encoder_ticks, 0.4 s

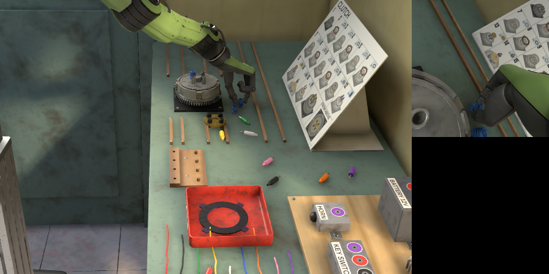R joints 6 41 45 -45 54, 337 -650 22, -25 -15 -96, 47 -88 1, 4, tips 15 32 124, 16 59 125, 6 44 73, -10 40 65. Torso joints 918. Base. Camera -1152 -595 814, 85 2 -53, 5 -100 3
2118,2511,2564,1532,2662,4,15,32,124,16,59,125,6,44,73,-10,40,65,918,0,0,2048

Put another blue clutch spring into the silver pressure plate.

2114,2513,2571,1527,2664,0,16,40,122,17,51,123,6,44,69,-10,40,60,918,0,0,2048
